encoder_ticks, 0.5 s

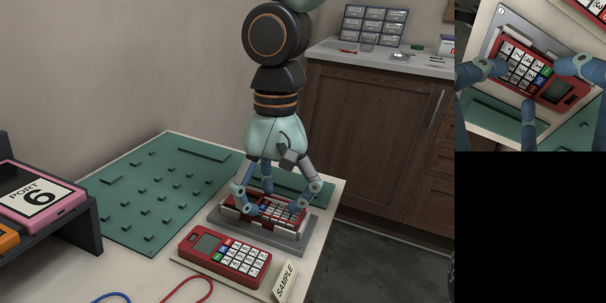R joints 1 25 127 5 27 -3, 340 5 36, -11 4 -99, 99 -4 -11, 55, tips 0 -34 139, 32 16 137, -33 16 137. Torso joints 280. Base. Camera 252 431 345, 33 -82 -46, -92 -40 6
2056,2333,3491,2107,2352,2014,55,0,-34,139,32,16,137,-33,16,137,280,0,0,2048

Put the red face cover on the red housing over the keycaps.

2061,2341,3487,2117,2349,1999,41,0,-34,140,25,15,135,-26,15,135,280,0,0,2048
